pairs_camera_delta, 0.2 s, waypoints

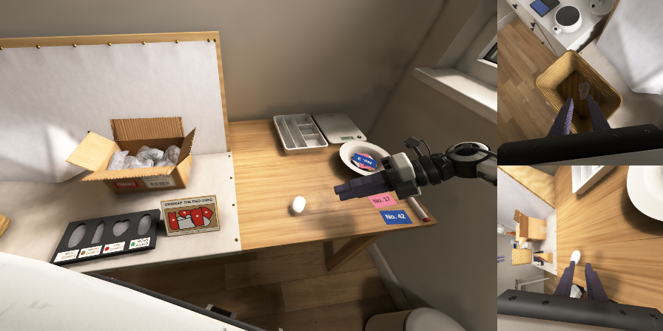R 268 79 531, -76 35 55, 64 58 51, 25. L -783 72 306, -31 51 80, 46 -66 60, 34. Base. Head 15 48. Camera 530, 0 -67 -74

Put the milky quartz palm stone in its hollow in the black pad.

R: position x=+0 y=+0 z=+0 rotation rx=+0.0 ry=+0.0 rz=+0.0 | L: position x=+0 y=+0 z=-1 rotation rx=+0.0 ry=+0.1 rz=-0.1 | base forward=+0 left=+0 turn_left=+0.0
